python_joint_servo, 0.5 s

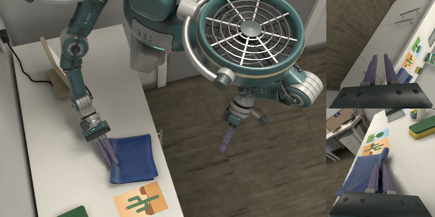R joints 44 17 -131 43 -112 -41 38, 346 -29 33, 44 78 -45, 64 -62 -45, 8. L joints 23 71 -121 121 -44 -64 36, 128 274 68, 54 0 -84, 84 0 54, 20. Torso joints 632. Camera 805 382 1439, -45 -22 -87, -48 88 2
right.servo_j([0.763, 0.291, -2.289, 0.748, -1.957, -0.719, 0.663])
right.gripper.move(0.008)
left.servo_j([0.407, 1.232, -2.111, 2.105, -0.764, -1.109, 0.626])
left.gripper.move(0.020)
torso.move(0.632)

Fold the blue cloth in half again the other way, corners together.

right.servo_j([0.748, 0.251, -2.320, 0.618, -2.033, -0.758, 0.823])
right.gripper.move(0.004)
left.servo_j([0.406, 1.230, -2.111, 2.102, -0.764, -1.108, 0.628])
